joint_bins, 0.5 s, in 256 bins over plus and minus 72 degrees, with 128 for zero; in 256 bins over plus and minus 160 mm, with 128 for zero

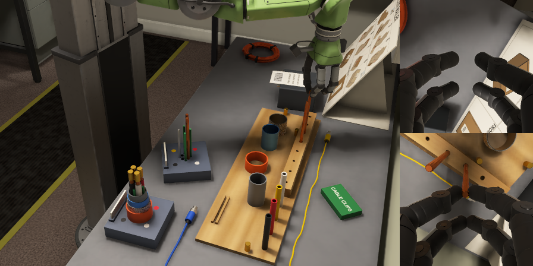R joints -36 25 40 29 39 -116 -64, 523 127 975, 0 0 -100, -75 66 0, 4, tips 18 -10 147, 18 9 147, -18 6 146, -18 -6 146. L joints 54 37 -28 101 123 144 -76, 354 575 957, 0 -1 -100, 82 58 0, 15, tips 18 16 147, 18 -15 147, -18 -15 147, -18 15 147. Torso joints 843. Base. Camera 841 -904 1626, -44 66 -61, 83 55 0

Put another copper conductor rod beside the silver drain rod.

129 113 151 136 142 104 148 0 128 137 123 128 116 121 128 117 121 128 139 121 128 128 128 128 128 127 128 31 128 128 128 128 128 128 128 128 128 128 128 128 129 128 128 128
